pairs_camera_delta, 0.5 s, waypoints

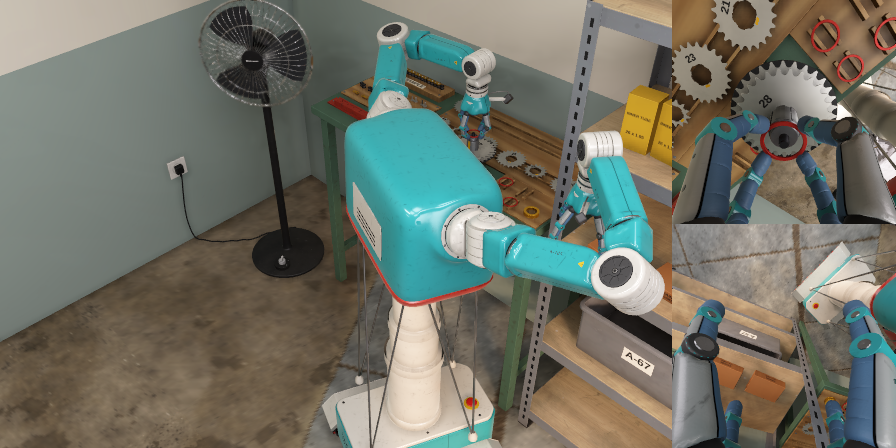R 519 20 1491, 6 77 64, -31 -59 74, 126, tips 0 -73 123, 72 0 123, 0 72 123, -72 0 123. L 396 -265 2026, 7 76 64, 64 46 -62, 39, tips 0 26 123, 26 0 123, 0 -26 123, -26 0 123. Base. Camera 1263, -7 -77 -64

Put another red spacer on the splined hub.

R: position x=+0 y=+0 z=+0 rotation rx=-0.1 ry=+0.1 rz=-0.1 index index_x=+0 index_y=+0 index_z=+0 ring ring_x=+0 ring_y=+0 ring_z=+0 | L: position x=+1 y=+6 z=+5 rotation rx=+0.0 ry=-0.3 rz=-0.4 grip=-15 thumb thumb_x=+0 thumb_y=-4 thumb_z=-1 index index_x=-3 index_y=+0 index_z=-1 middle middle_x=+0 middle_y=+6 middle_z=-2 ring ring_x=+5 ring_y=+0 ring_z=-2 | base forward=+0 left=+0 turn_left=+0.0
